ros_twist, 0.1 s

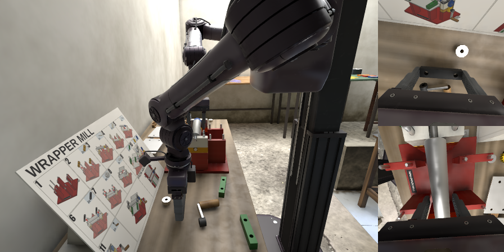R 351 -54 142, 0 1 -100, 100 0 0, 49. L 383 296 40, 0 0 -100, 3 -100 0, 91. Base. Camera 306 763 440, 9 -94 -34, -100 -8 -4

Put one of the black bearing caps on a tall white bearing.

right_twist: {linear: {x: 0.006, y: -0.015, z: 0.135}, angular: {x: -0.01, y: 0.01, z: 0.09}}
right_gripper: {position: 0.049}
left_twist: {linear: {x: -0.020, y: -0.141, z: 0.132}, angular: {x: -0.01, y: -0.02, z: 0.94}}
left_gripper: {position: 0.079}
cmd_vel: {linear: {x: 0.000, y: 0.000}, angular: {z: 0.00}}
